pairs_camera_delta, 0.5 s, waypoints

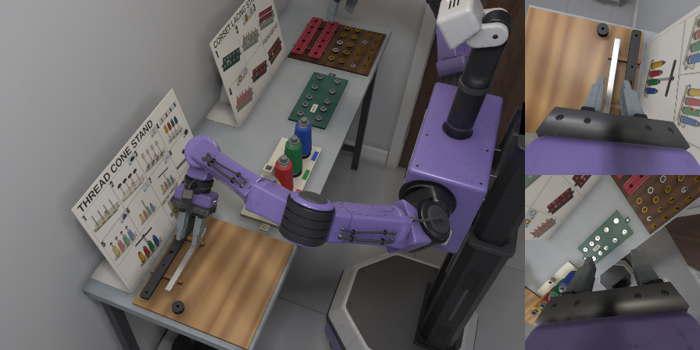R 227 -476 1521, -10 55 83, 79 -46 40, 64. L -179 150 1260, -21 94 27, -92 -28 26, 31. Base. Camera 1131, 0 -66 -75

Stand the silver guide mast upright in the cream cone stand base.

R: position x=+0 y=+0 z=+0 | L: position x=+0 y=+39 z=+43 rotation rx=-0.5 ry=-0.6 rz=+0.2
